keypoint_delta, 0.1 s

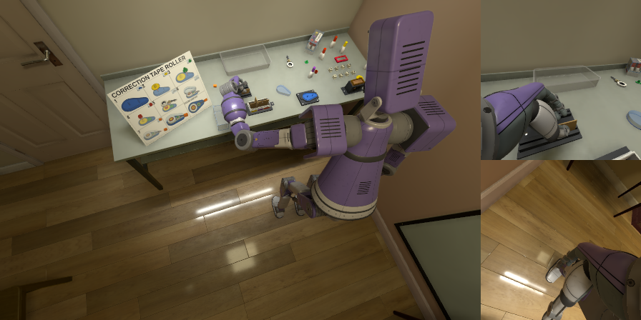R 745 1507 458, -24 86 46, 10 49 -86, 96, tips 15 -12 123, 21 106 124, 4 106 125, -13 107 122. L 74 1045 869, 54 82 17, 31 0 -95, 18, tips 15 -30 124, 24 -63 126, 6 -63 125, -10 -41 66. Base. Camera 1917, 5 93 37, 100 -5 0

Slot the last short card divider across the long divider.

R500500500t500500500m500500500r500500500 L506514503502500496499500504t500500500r500500500 B500500500
